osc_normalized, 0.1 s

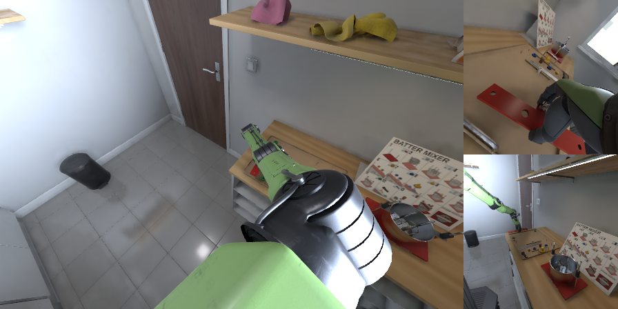R 380 -534 74, 0 0 -100, -94 -33 1, 54, tips 15 12 125, 24 81 126, 6 81 125, -10 43 55. Base. Head -41 53. Camera 106 -49 819, 46 -40 -79, -65 -76 0

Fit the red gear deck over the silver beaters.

[0.000, 0.000, 0.000, 0.000, 0.000, 0.000, 0.18, 0.000, 0.000, 0.000, 0.000, 0.000, 0.000, 0.000, 0.000, 0.000, 0.000, 0.000, 0.000, 0.000, 0.000, 0.000, 0.000, 0.000]
